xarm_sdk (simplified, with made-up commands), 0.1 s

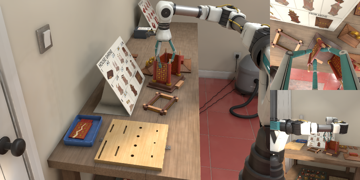R 491 -443 131, 1 -1 -100, -32 -95 1, 39, tips 0 -19 201, 25 15 199, -25 15 198. Base. Camera 334 907 724, 20 -85 -49, -98 -22 -2
arm.set_servo_cartesian([491.3, -442.7, 130.7, 179.5, -1.0, -18.8])
arm.set_gripper_position(190)
arm.move_thumb(0.0, -19.1, 200.7)
arm.move_index(25.4, 14.7, 198.6)
arm.move_middle(-25.4, 14.7, 198.3)
base.move(0.0, 0.0, 0.0)

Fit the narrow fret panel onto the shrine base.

arm.set_servo_cartesian([491.3, -442.7, 130.8, 179.5, -1.0, -18.8])
arm.set_gripper_position(269)
arm.move_thumb(0.0, -42.0, 204.2)
arm.move_index(26.3, 15.0, 199.1)
arm.move_middle(-26.8, 16.0, 198.8)
